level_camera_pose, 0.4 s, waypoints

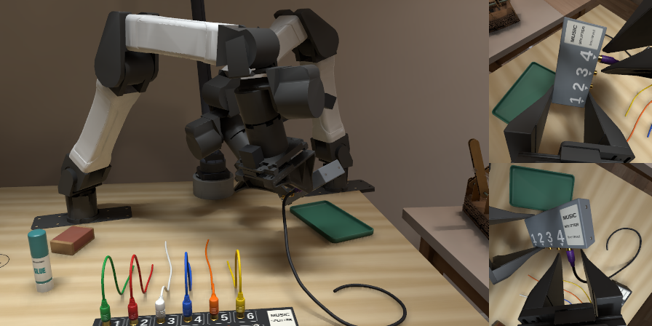R 93 247 682, 26 95 16, 68 -6 -73, 34. L 89 274 757, 57 67 -48, -71 11 -69, 55. Camera 385, 0 30 96, 100 0 0
R523562421526595516568494427034 L522568439557567452429511431055

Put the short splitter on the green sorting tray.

R521558414530595512570487430034 L523569440554570453427511432045
